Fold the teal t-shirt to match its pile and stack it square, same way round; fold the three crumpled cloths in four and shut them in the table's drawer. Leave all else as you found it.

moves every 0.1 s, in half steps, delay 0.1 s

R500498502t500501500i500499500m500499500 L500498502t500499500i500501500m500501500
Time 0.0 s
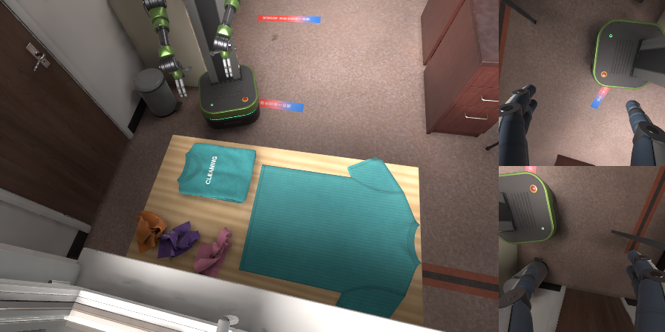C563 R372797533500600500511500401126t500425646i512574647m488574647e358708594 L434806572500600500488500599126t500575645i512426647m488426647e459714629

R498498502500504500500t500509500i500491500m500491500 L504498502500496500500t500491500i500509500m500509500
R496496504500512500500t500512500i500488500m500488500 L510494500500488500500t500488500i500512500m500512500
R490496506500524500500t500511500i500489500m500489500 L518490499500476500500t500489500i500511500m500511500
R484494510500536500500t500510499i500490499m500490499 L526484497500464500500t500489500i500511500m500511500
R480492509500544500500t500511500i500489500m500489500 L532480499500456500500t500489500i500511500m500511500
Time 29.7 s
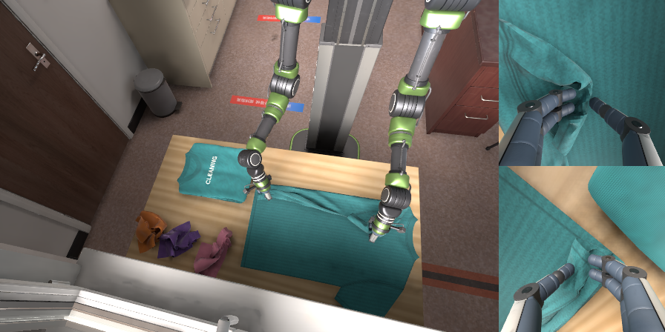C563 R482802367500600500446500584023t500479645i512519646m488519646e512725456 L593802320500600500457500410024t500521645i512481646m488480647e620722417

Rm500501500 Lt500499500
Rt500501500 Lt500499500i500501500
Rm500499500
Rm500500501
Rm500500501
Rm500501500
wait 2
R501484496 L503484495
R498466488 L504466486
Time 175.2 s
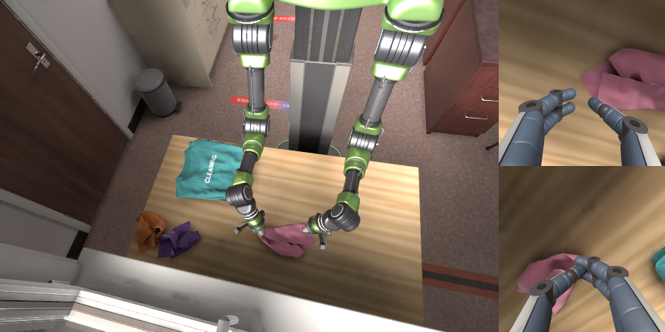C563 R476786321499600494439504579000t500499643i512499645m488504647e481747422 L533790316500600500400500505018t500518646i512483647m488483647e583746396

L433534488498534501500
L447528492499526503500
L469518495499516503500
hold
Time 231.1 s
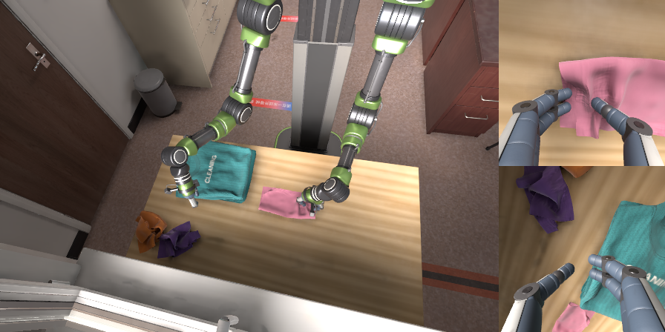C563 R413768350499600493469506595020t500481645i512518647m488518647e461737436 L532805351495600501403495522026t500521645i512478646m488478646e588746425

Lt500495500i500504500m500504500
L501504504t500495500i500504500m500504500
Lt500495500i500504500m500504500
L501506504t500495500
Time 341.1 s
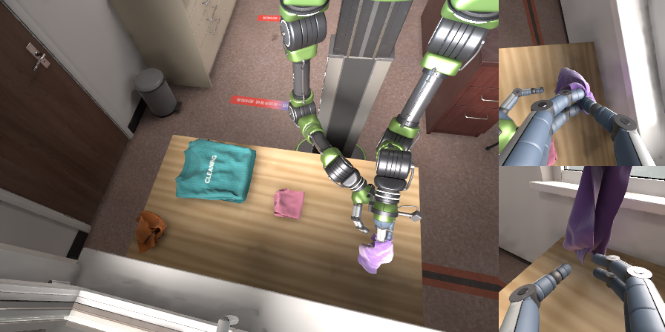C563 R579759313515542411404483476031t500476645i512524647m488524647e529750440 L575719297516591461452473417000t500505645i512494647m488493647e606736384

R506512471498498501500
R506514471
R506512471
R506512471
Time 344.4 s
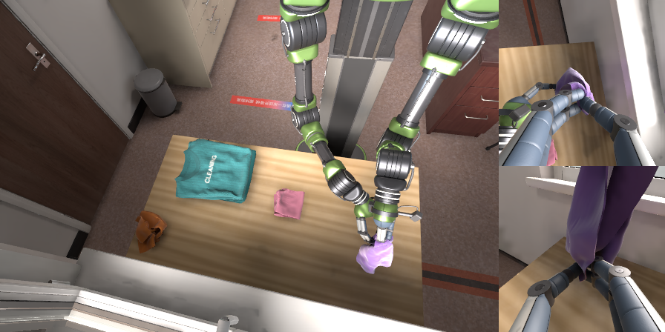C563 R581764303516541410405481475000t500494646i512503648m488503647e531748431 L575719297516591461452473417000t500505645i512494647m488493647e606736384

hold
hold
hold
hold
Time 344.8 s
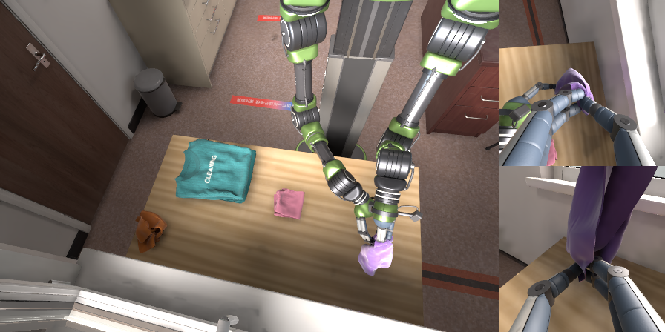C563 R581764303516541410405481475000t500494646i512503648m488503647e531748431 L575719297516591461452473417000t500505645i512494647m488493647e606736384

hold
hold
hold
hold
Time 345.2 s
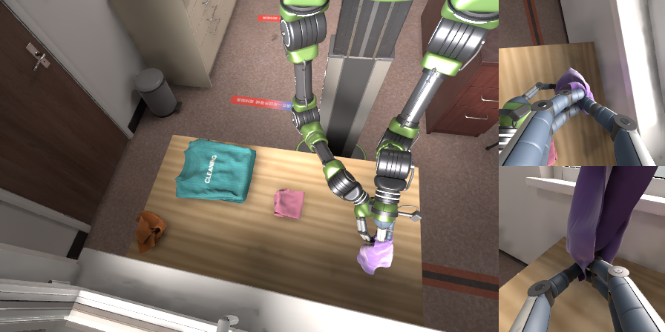C563 R581764303516541410405481475000t500494646i512503648m488503647e531748431 L575719297516591461452473417000t500505645i512494647m488493647e606736384

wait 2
L501498504
R496500508501502502500 L502500508500504500500
R490498514501502504500 L505500511501508497500
R480498523502502508500 L508502519501514497500
R473498529503502510500 L509502522501520496500
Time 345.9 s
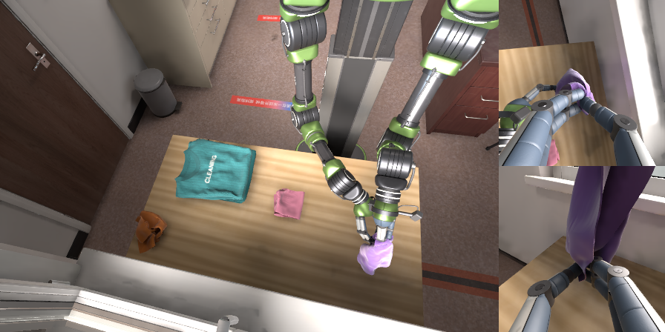C563 R580764304515541410405480475000t500494646i512503648m488503647e531749432 L576719298515591461449473418000t500505645i512494647m488493647e607736384

R468500533505502509500 L512504526501524496500
R469498535505504509500 L513504527503526495500
R466494533504504511500 L515504527503526495500
R463494535504504511500 L515504527503526495500
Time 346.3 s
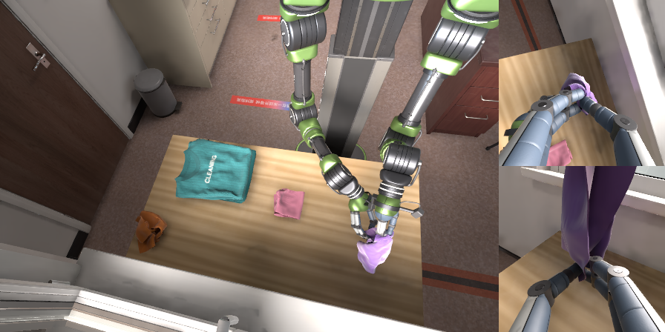C563 R575764309511544411406476476000t500494646i512503648m488503647e530749436 L577720302512591460438475425000t500505645i512494647m488493647e610738387

R457492536504502511500 L513506527503526495500
R453490538505502511500 L513508527501526496500
R452488536505502511500 L512508526501524496500
R452486536505504511500 L512510526501524496500
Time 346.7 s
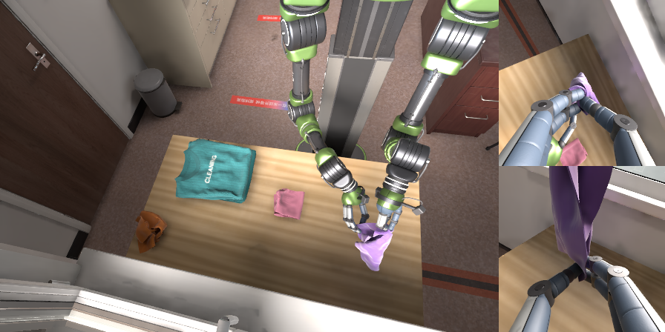C563 R568763315507547412408470477000t500494646i512503648m488503647e528750441 L580721306509591459427478435000t500505645i512494647m488493647e613740389

R452482534505504509500 L512508526503524495500
R454476533503504510500 L512510526503524495500
R456472533503504510500 L514510525503524495500
R457466530504504511500 L512510526501524496500
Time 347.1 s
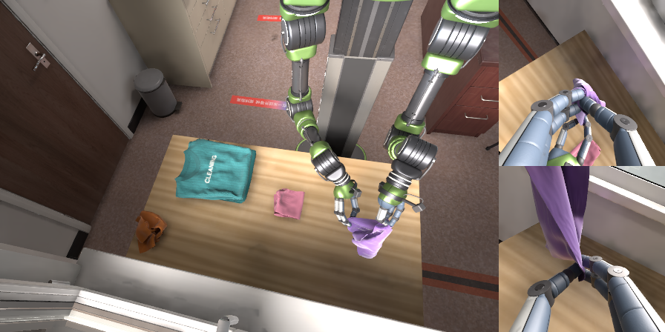C563 R560760320503549413409466478000t500494646i512503648m488503647e526751446 L581723310506591459418481446000t500505645i512494647m488493647e616742391

R459464530505504511500 L512512526503524495500
R459462530505502511500 L512512526501524496500
R463462528505502509500 L512512526503524495500
R467462527504502511500 L514514525503524495500
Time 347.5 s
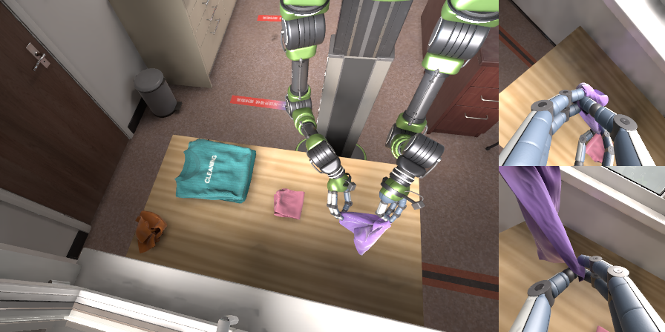C563 R553754325498552415411461478000t500494646i512503648m488503647e526751448 L583725314503591459411483458000t500505645i512494647m488493647e619744394

R472460525504504511500 L514514525503524495500
R478458524505504511500 L512514526503526495500
R482456524505504511500 L512516526503526495500
R486456523505504509500 L512516526503526495500
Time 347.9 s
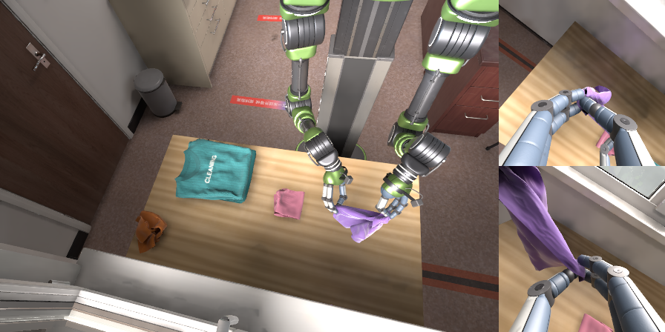C563 R548748329494554416413456478000t500494646i512502648m488503647e526751448 L585727318499592460405487471000t500505645i512494647m488493647e622745397

R488458523504504511500 L512516526501526496500
R491462524504504511500 L515516527501526496500
R496466522504504511500 L515518527501524496500
R501470523505504511500 L515518527503524495500
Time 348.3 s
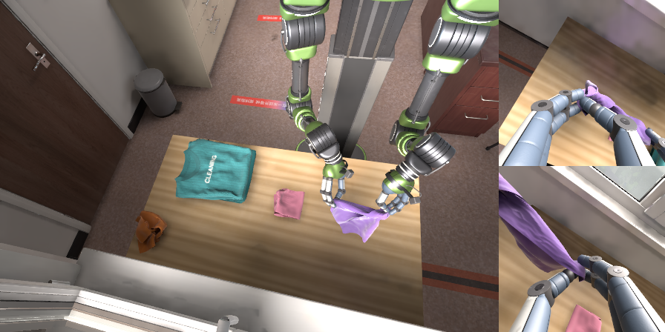C563 R546741333489555417415451479000t500494646i512502648m488503647e526751446 L587730322496592461402489485000t500505645i512495647m488493647e624746399

R505472522505502509500 L512518526503524495500
R505474522505502509500 L512518526503526495500
R503478518505502509500 L509514522501522496500
R504484513 L508510519501518496500
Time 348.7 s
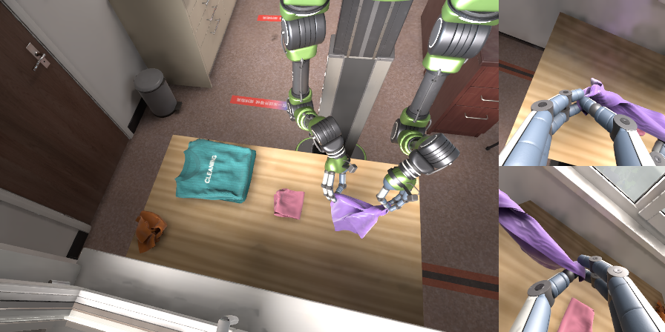C563 R546737336484557419418447479000t500494646i512502648m488503647e527750443 L589734326493593463400492499000t500505645i512495647m488493647e626747402

R503488510
R502494506501500502500
L501500504
L501500502
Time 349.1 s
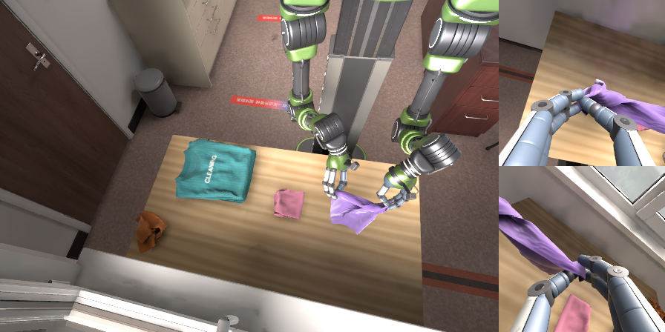C563 R547735337483557420419445479000t500494646i512502648m488503647e528750442 L590735328492593463400494505000t500505645i512495647m488493647e627748403

hold
hold
hold
hold
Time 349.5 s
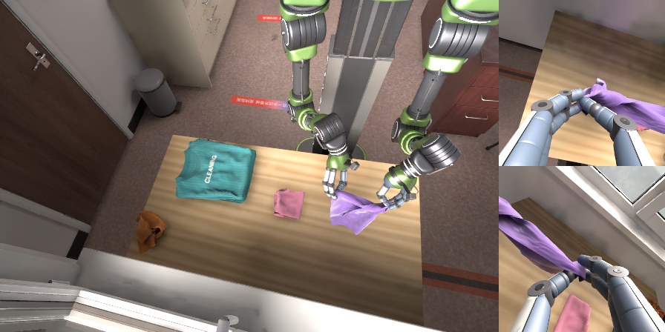C563 R547735337482557420419445478000t500494646i512502648m488503647e528750441 L590735327492593463400494505000t500505645i512495647m488493647e627748403

hold
hold
hold
hold
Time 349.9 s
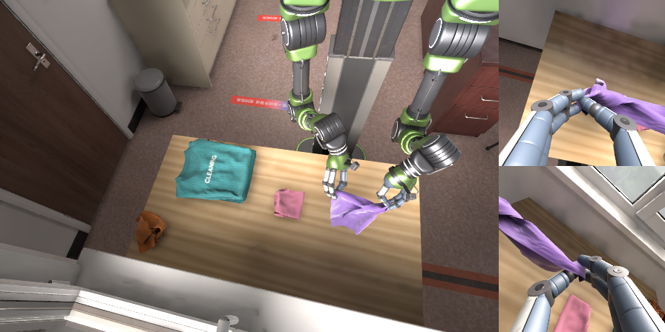C563 R546735337482557420419445478000t500494646i512502648m488503647e528750441 L590735327492593464400494505000t500505645i512495647m488493647e627748403

hold
hold
hold
hold
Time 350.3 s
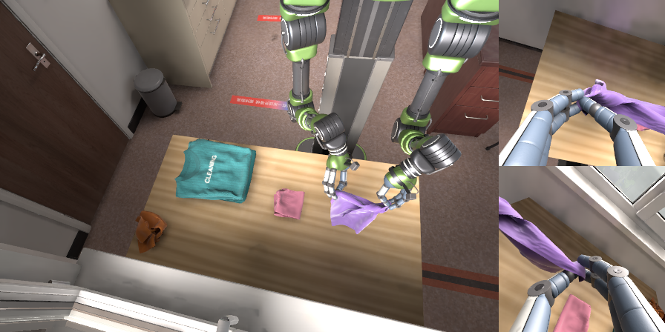C563 R546735337482557420419445478000t500494646i512502648m488503647e528750441 L590735327492593463400494505000t500505645i512495647m488493647e627748403

hold
hold
hold
hold
hold
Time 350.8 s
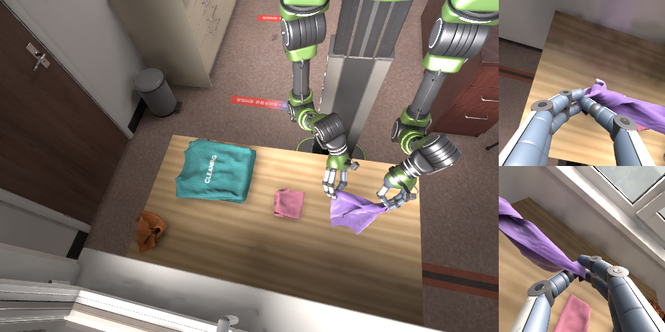C563 R546735337482557420419445478000t500494646i512502648m488503647e528750441 L590735327492593463400494505000t500505645i512495647m488493647e627748403

hold
hold
L501498502501496504500
L503498501503490510500
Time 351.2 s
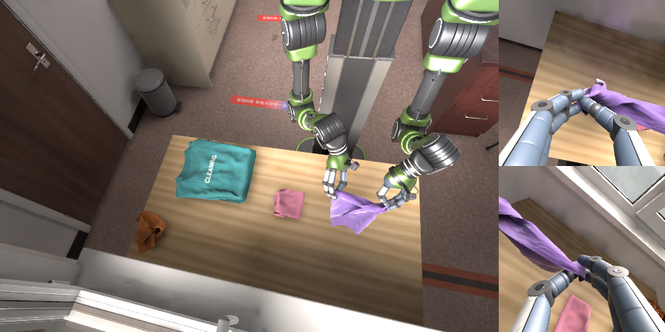C563 R546735337482557420419445478000t500494646i512502648m488503647e528750441 L590735327492593464400494505000t500505645i512495647m488493647e627748403

L504500501505482515500
L506500500507476521500
L506500500508472525500
L507498502508470525500
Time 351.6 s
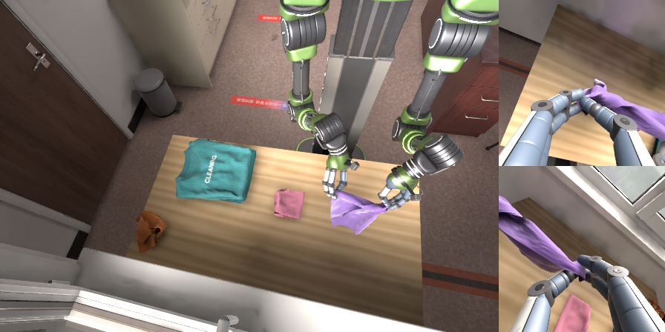C563 R546735337482557420419445478000t500494646i512502648m488503647e528750441 L591735327488593465401485495000t500505645i512495647m488493647e628748405

L507498502508470525500
L504498501508470525500
L504500501508470527500
L506500500508470527500
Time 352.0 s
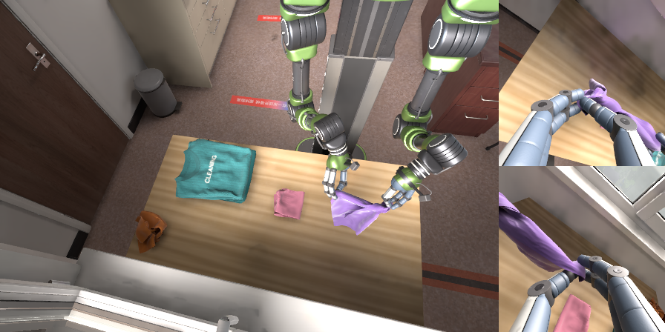C563 R547735337482557420419445478000t500494646i512502648m488503647e528750441 L592735327480592467407472477000t500505645i512494647m488493647e630749409

L506500500510472524500
L508500500510472524500
L508500500513474523500
L508500500516474524500
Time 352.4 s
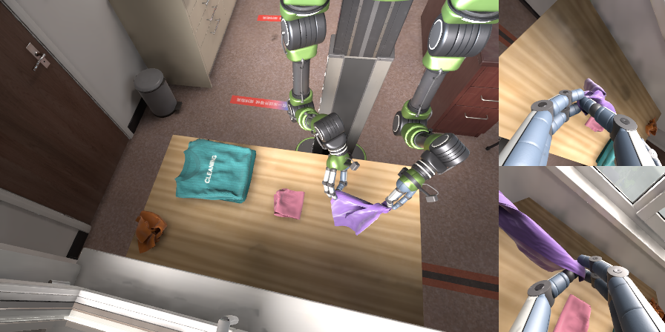C563 R547735337482557420419445478000t500494646i512502648m488503647e528750441 L592735327472591469417461460000t500505645i512494647m488493647e632750414

L508498500518476526500
L510498499520476525500
L510498499520476525500
L510500499520476525500
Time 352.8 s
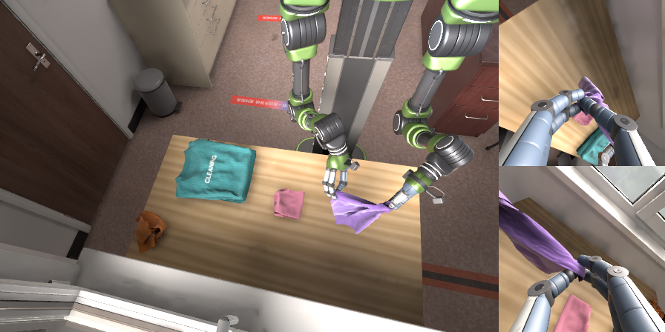C563 R547735337482557420419445478000t500494646i512502648m488503647e528750441 L594735327463589474430455445000t500505645i512494647m488493647e632750416

L511500501520476523500
L511500501520476523500
L511500501520476523500
L510500499520478523500
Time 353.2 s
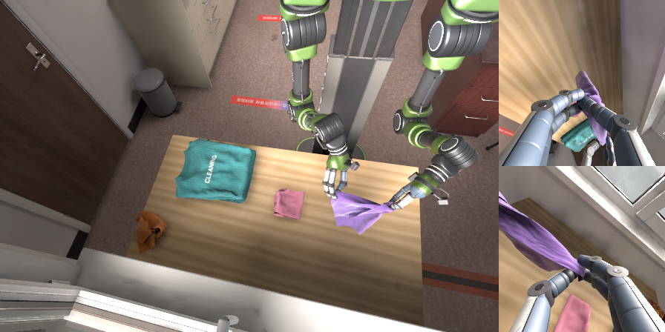C563 R547735337482557420419445478000t500494646i512502648m488503647e528750441 L595735326454586479445453431000t500505645i512495647m488493647e633750417

L508500500517480520500i500513493
L506498500514484517500
hold
hold
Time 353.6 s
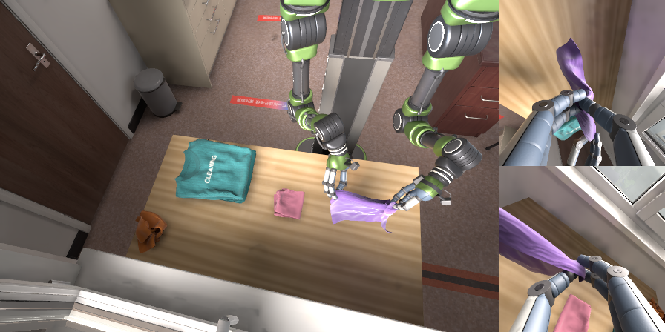C563 R547735337482557420419445478000t500494646i512502648m488503647e528750441 L596735326446582481459455421000t500504644i512497646m488493647e633750418

hold
hold
hold
hold
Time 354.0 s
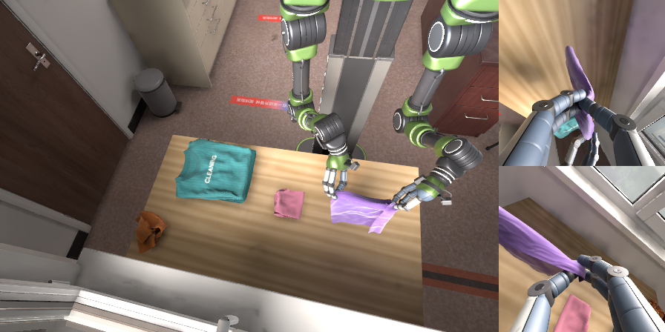C563 R547735337482557420419445478000t500494646i512502648m488503647e528750441 L596735326446582481460455420000t500504644i512497646m488493647e634750419

hold
hold
hold
hold
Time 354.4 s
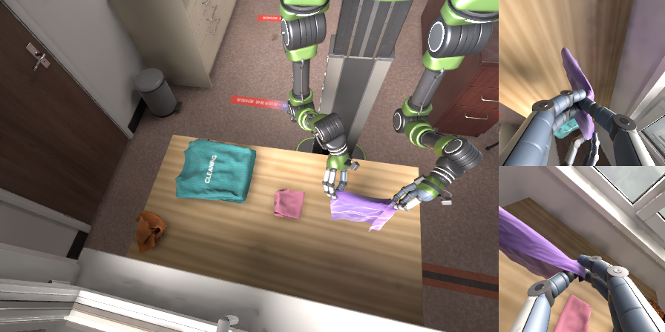C563 R547735337482557420419445478000t500494646i512502648m488503647e528750441 L596735326446582481460455420000t500504644i512497646m488493647e633750419

hold
hold
hold
hold
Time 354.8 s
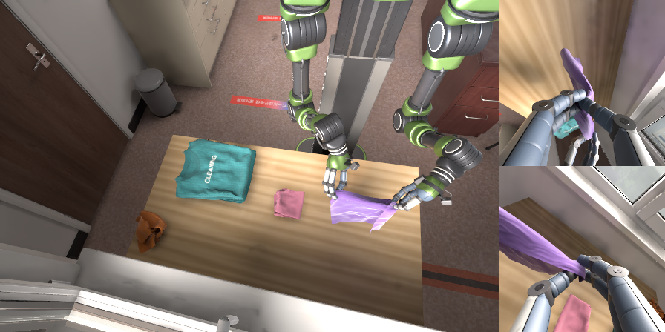C563 R547735337482557420419445478000t500494646i512502648m488503647e528750441 L596735326446582481460455420000t500504644i512497646m488493647e633750419

hold
hold
hold
hold
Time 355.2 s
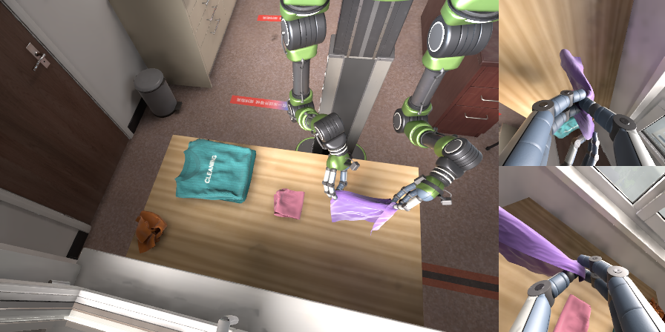C563 R547735337482557420419445478000t500494646i512502648m488503647e528750441 L596735326446582481460455420000t500504644i512497646m488493647e633750419

hold
hold
R499494496501502496500 L494504500
R498488486503504491500 L486510496498502501500
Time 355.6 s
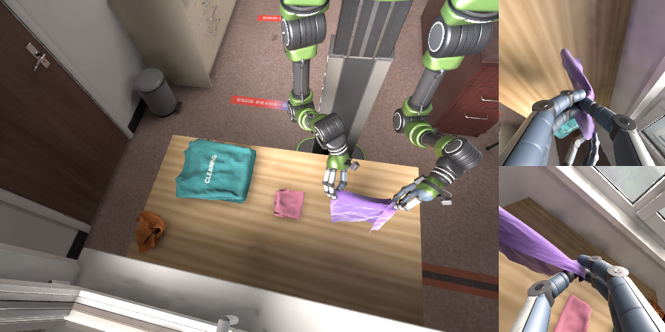C563 R547735337482557420419445478000t500494646i512502648m488503647e528750441 L596735326446582481460455420000t500504644i512497646m488493647e633750419

R498480473505508484500 L476518491496504499500
R497472463508512479500 L471524486494506500500
R496468459511514476500 L466528485491506499500
R495466458511514474500 L464530484492506500500
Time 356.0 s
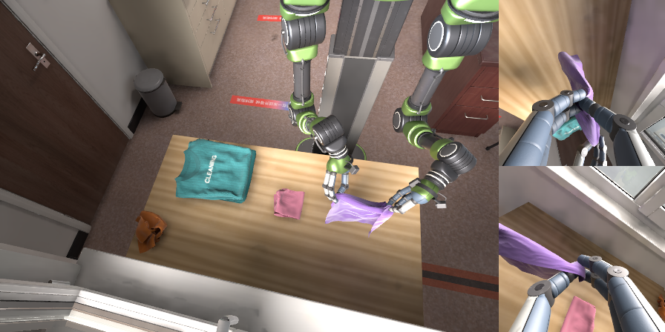C563 R546732333484562423413454481000t500494646i512502648m488502647e528749435 L593738324445582481458454422000t500504644i512497646m488493647e633750419

R495466458511512474500 L462530487492506500500
R496468459511512474500 L462530485492506500500
R496470461511514474500 L462530485493506498500
R498474465511514476500 L464530484493506498500
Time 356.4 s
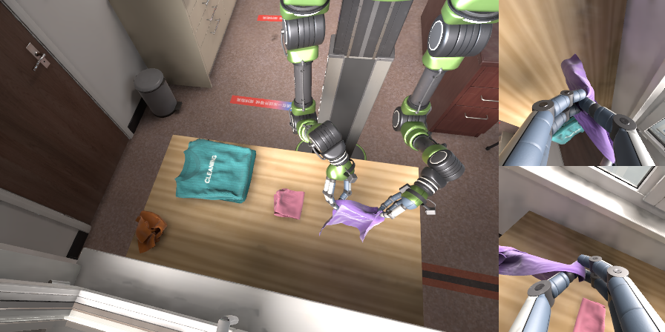C563 R546727325488569428406469485000t500494646i512503648m488502647e529746423 L586743321445581479455450426000t500504644i512497646m488493647e633750420

R498476467511514476500 L464530484
R498478467511514476500 L464532484496504499500
R498478467513516475500 L462532485496504499500
R498478467513516475500 L461530483496506499500
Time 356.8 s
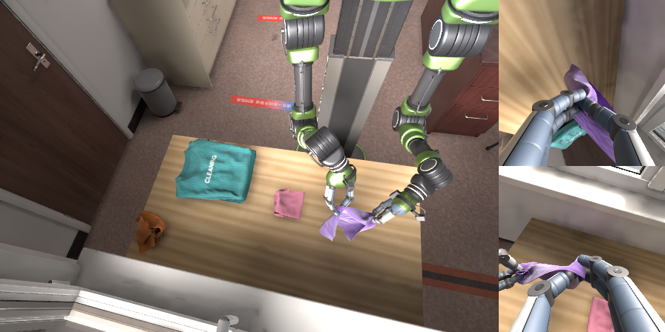C563 R545724319493575434402483491000t500494646i512503648m488502647e528743413 L580749318445581478453449428000t500504644i512497646m488493647e632750420

R499478469513516475500 L462530485496506499500
R499478469511514476500 L464530484
R498480473509512481500 L469526487497504499500
R498484480507510483500 L476520491497504499500
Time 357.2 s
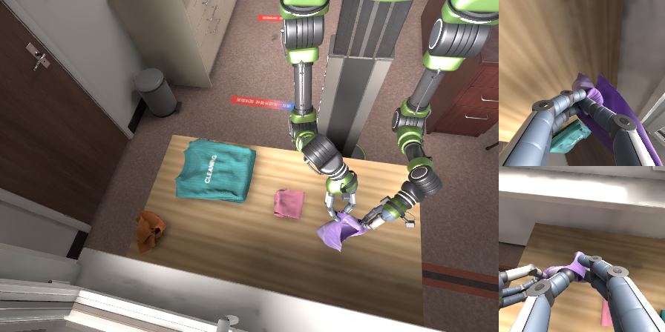C563 R545720314498580440400498500000t500494646i512503648m488502647e527739406 L574754315445581479450448431000t500504644i512497646m488493647e632750418

R499490490 L486512496
hold
hold
hold
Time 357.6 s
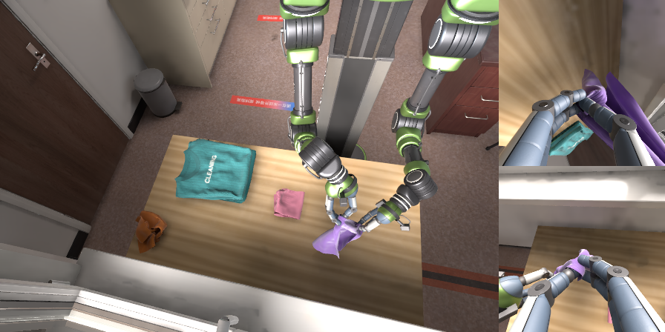C563 R545719312501582443400503503000t500494646i512503648m488502647e526737402 L572756314445581479449447432000t500504644i512497646m488493647e631750417

Lm500513494
Lt500494496i500504497m500506496
Lt500510500i500489500m500492499
Lt500521501i500483500m500482500
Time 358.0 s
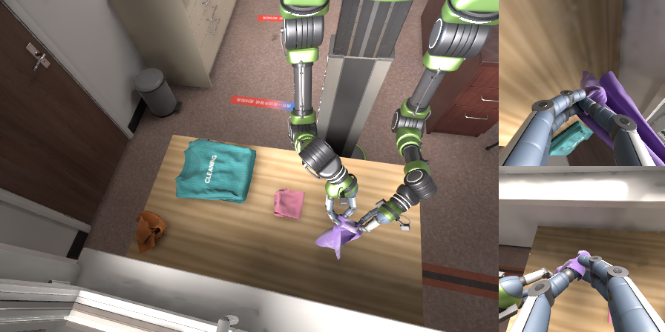C563 R545719312501582443400503503000t500494646i512503648m488502647e526738402 L572756314445581479449447432000t500505644i512496646m488493646e631750417

Lt500523502i500482501m500480501
Li500485501m500486501
Lt500506500m500494500
Li500495500m500499500
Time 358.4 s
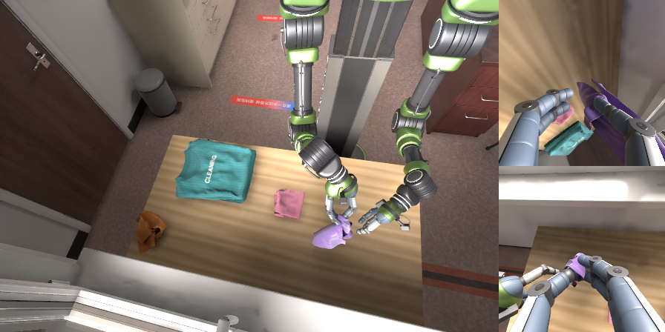C563 R545719312501582443400503503000t500494646i512503648m488502647e526737402 L572756314445581479449447432034t500527645i512477647m488474647e631750417

hold
hold
hold
hold
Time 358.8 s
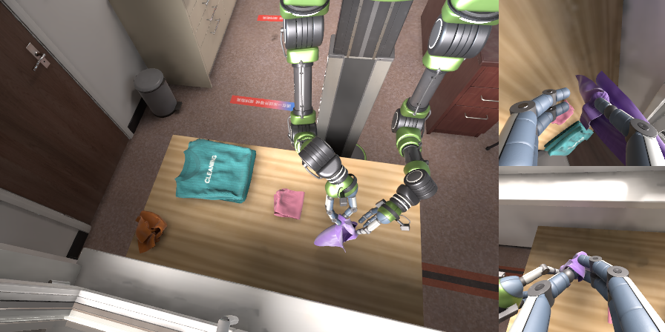C563 R545719312501582443400503503000t500494646i512503648m488502647e526738402 L572756314445581479449447432036t500527645i512474647m488474647e631750417

hold
hold
hold
hold
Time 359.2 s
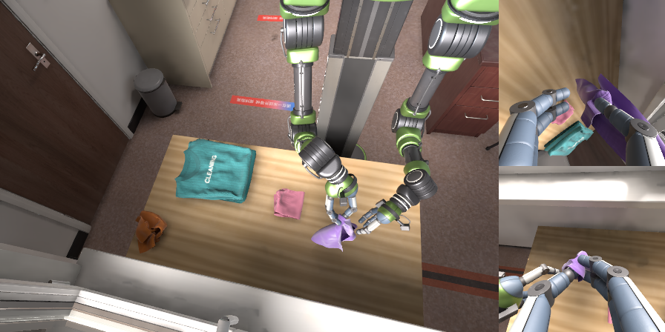C563 R545719312501582443400503503000t500494646i512503648m488502647e526738402 L572756314445581479449447432036t500527645i512474647m488474647e631750417

R501498502501504497500 L505498503498502501500
R501498502505506494500 L511496503496502501500
R502498499508510491500 L520496504494504500500
R501498497509514489500 L525496507492506500500
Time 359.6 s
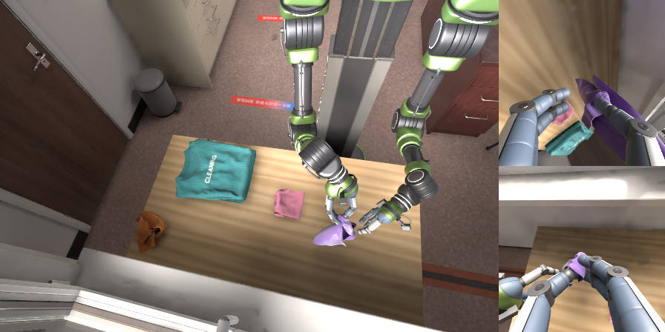C563 R545719312501583444400505505000t500494646i512503648m488502647e526737402 L573756314444580478449446433036t500527645i512474647m488474647e631750417

R503498497510516486500 L530496508490508501500
R503496497510518484500 L531496507490508501500
R503496497510518484500 L533494506490508501500
R503496497510518484500 L531494505490508503500
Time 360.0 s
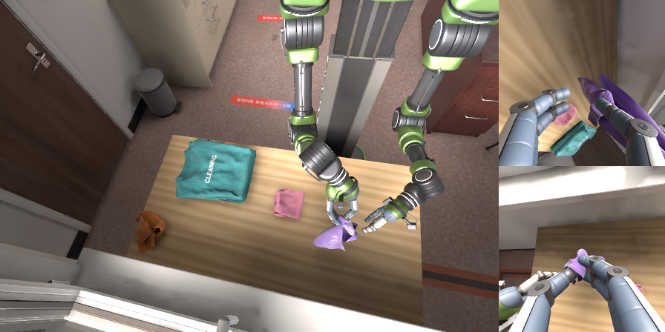C563 R546719311503586449402512515000t500494646i512503648m488502647e526737401 L577756314443579476446443438036t500527645i512474647m488474647e632750419

R501498497510516484500 L531494507490510503500
R501498497510516484500 L531496507490510503500
R501498497510516484500 L533496506490508501500
R503498497510518486500 L531496507490508501500
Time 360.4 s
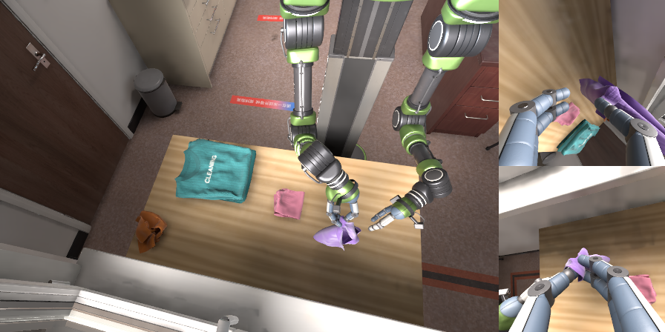C563 R546719310506588453405519525000t500494646i512503648m488502647e526736400 L583755315441577475444438445036t500527645i512474647m488474647e633750420

R503498497510518486500 L531494507490508501500
R503498497512518486500 L531494507492508500500
R501498497512516484500 L531496507492508500500
R501498497510516484500 L531496505492508500500
